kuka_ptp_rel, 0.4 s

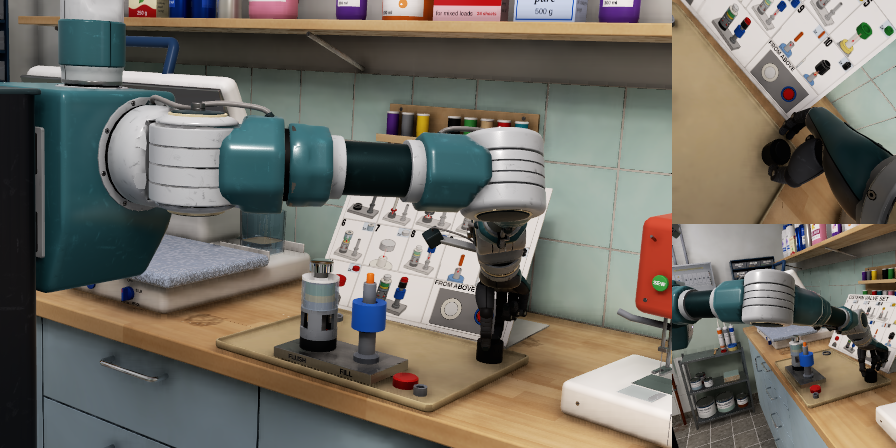R joints 91 46 -112 77 -97 33 -161, 677 -212 46, 0 0 -100, 94 34 0, 51, tips 15 15 124, 23 81 125, 6 81 125, -10 40 65, -21 39 59. Torso joints 759. Base. Camera -618 -881 469, 78 60 -17, 61 -79 4

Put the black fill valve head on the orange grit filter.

PTP_REL {A1 -0.65, A2 -0.26, A3 -0.09, A4 -0.43, A5 -0.31, A6 -0.61, A7 0.13}
GRIP(53.1)
SET_little({little_x -1.0, little_y 0.0, little_z 0.0})
